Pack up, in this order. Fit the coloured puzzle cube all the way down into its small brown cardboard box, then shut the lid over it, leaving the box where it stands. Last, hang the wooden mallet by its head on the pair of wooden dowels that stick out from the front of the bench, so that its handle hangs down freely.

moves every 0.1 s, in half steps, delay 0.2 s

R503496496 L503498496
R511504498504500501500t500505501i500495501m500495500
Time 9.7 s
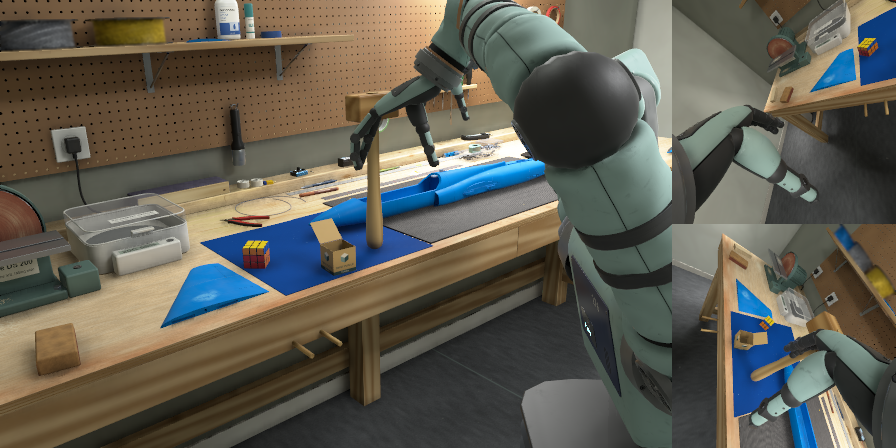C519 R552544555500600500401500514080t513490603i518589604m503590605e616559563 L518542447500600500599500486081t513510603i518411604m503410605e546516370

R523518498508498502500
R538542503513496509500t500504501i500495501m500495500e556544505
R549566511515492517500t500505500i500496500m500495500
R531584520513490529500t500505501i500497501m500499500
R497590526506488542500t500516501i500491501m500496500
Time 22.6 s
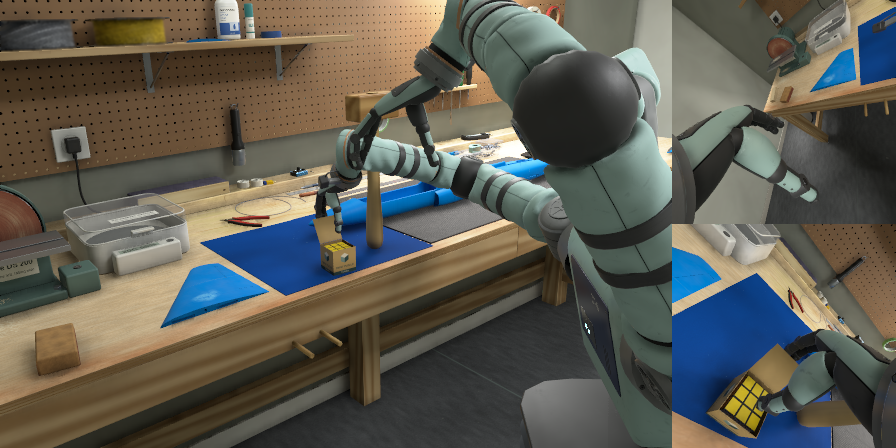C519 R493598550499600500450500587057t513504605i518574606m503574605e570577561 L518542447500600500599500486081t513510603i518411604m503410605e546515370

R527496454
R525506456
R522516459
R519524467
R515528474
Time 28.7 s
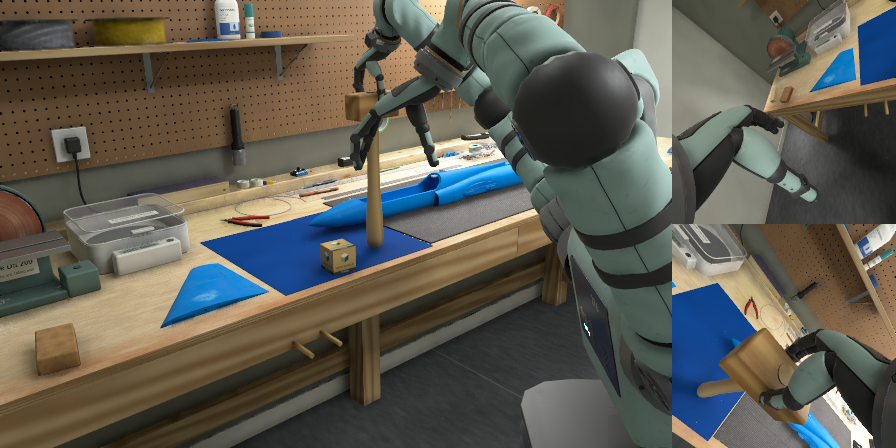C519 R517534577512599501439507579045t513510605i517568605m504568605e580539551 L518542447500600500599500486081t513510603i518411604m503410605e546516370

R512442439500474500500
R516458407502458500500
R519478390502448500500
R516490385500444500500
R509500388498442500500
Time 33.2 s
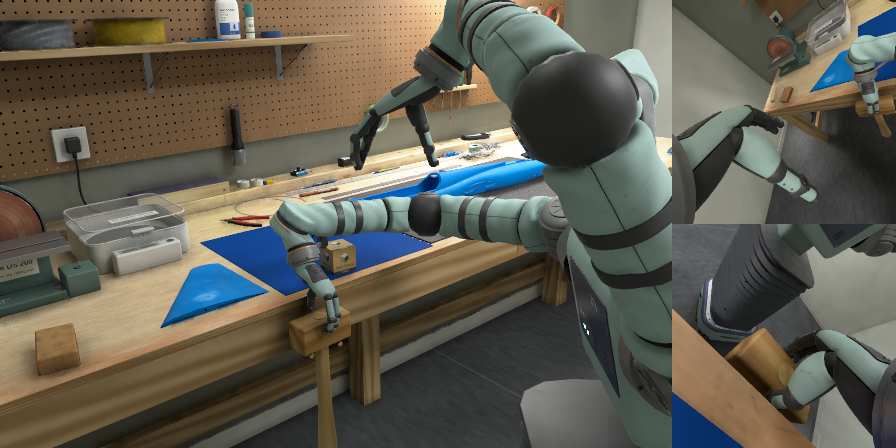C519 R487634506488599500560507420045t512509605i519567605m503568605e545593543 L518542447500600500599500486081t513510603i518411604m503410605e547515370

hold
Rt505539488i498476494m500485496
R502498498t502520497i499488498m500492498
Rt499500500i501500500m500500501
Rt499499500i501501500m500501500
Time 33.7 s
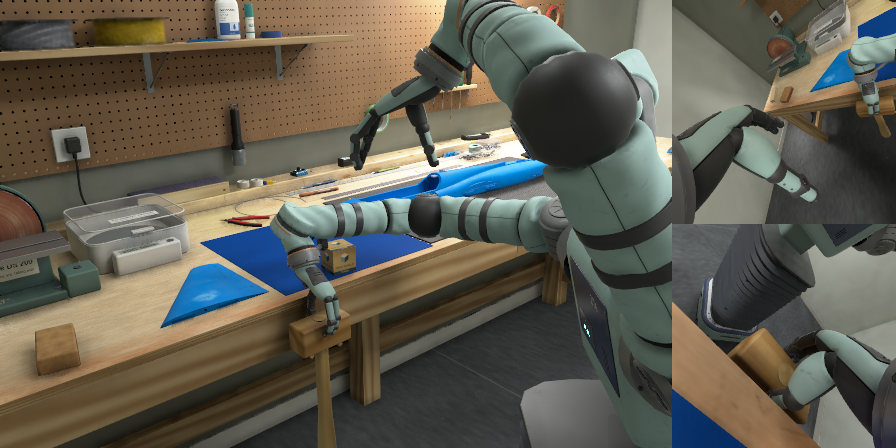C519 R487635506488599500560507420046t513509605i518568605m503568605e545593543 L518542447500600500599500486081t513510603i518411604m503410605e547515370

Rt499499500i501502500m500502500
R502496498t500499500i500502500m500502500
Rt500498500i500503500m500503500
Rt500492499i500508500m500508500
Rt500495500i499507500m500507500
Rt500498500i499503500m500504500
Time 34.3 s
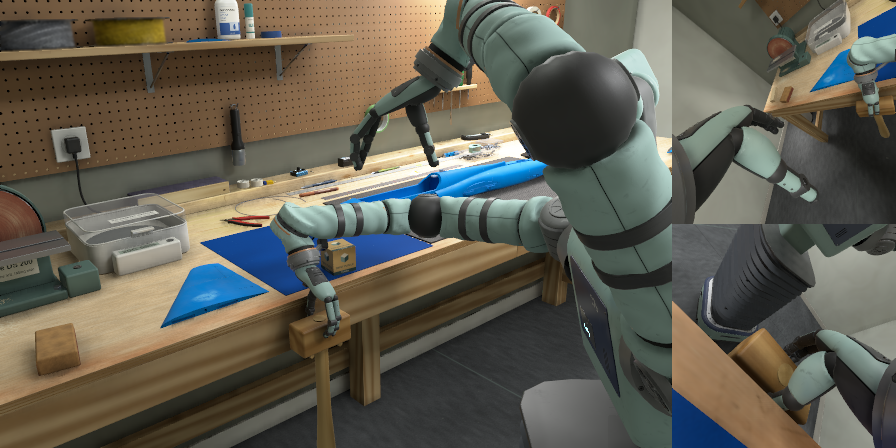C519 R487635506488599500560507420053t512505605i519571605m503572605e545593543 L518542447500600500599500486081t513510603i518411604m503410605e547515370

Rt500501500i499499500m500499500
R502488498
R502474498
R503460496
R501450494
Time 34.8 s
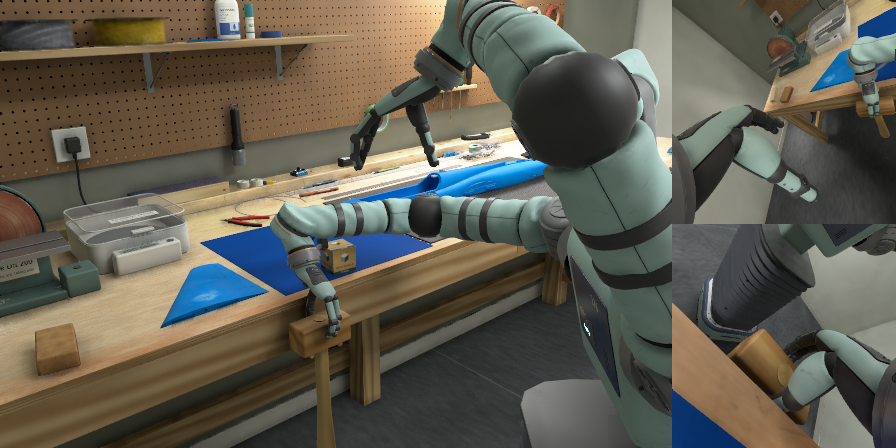C519 R487633506488599500560507420059t512503604i518576605m503576605e545592543 L518542447500600500599500486081t513510603i518411604m503410605e547515370

R503440484497500504500
R504428468492500511500
R506426460489500512500
R505432462492498511500
R504444470492498509500
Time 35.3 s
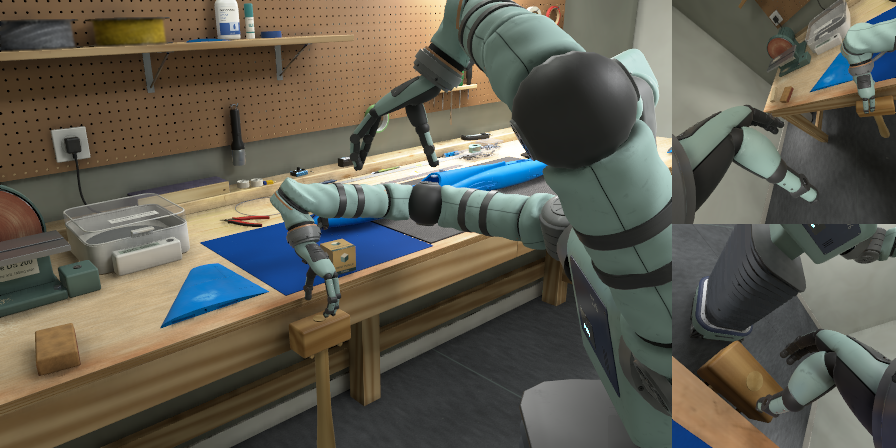C519 R487618501483598496560507420059t512503604i518575605m503575605e545584544 L518542447500600500599500486081t513510603i518411604m503410605e547515370

R502462478495500507500
R503478486497500504500
R501488494498500502500
hold
R502498498
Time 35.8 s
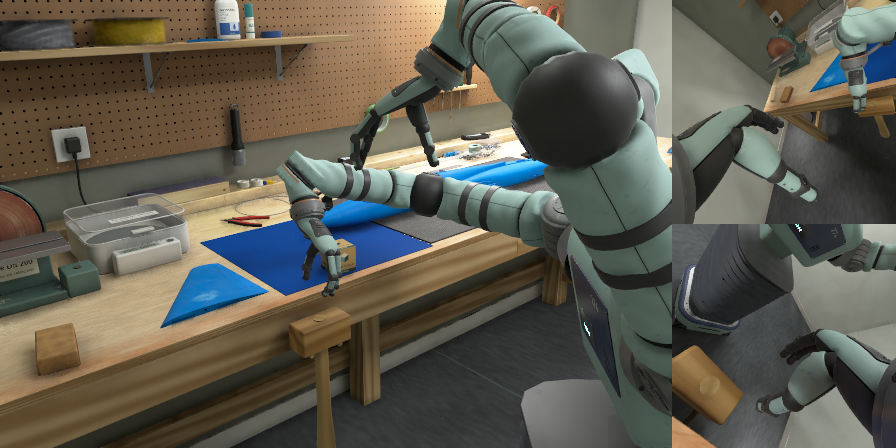C519 R487607495477597491560507420059t512503604i518575605m503575605e544581544 L518542446500600500599500486081t513510603i518411604m503410605e547515370

hold
hold
hold
R502498498
hold
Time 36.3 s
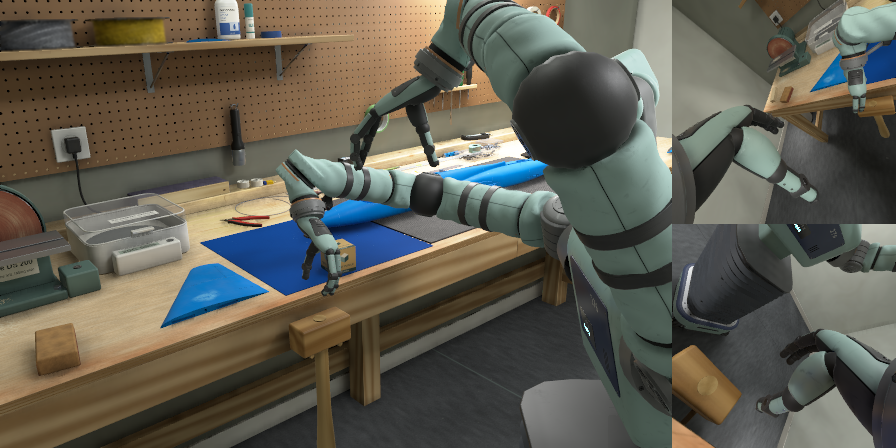C519 R487607495477597491560507420059t512503604i518575605m503575605e545582544 L518542446500600500599500486081t513510603i518411604m503410605e547515370

hold
hold
hold
hold
hold
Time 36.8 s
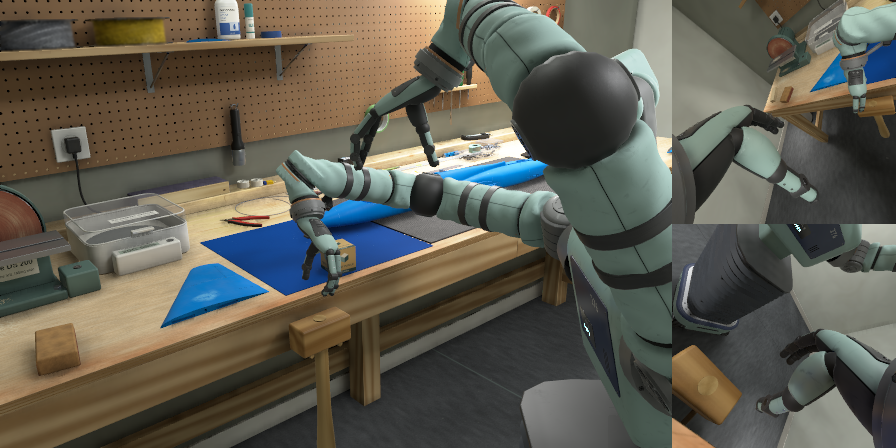C519 R487607495477597491560507420059t512503604i518575605m503575605e545582544 L518542446500600500599500486081t513510603i518411604m503410605e547515370

done
